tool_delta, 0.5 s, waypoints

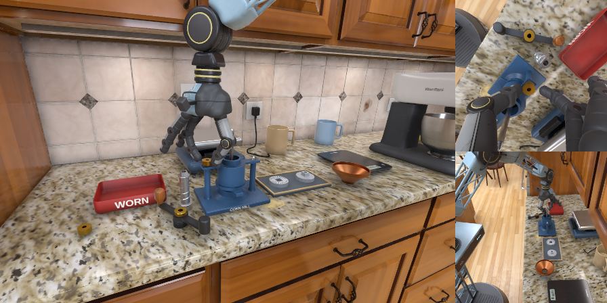R -51 187 529, -4 100 3, -87 -5 50, 33, tips 0 -29 175, 30 112 167, 0 27 178, -30 112 167. Camera 1234, 0 31 95, 100 -2 0

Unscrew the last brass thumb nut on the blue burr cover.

R477527493485499514502t500500501i500511491m500501501r500511491
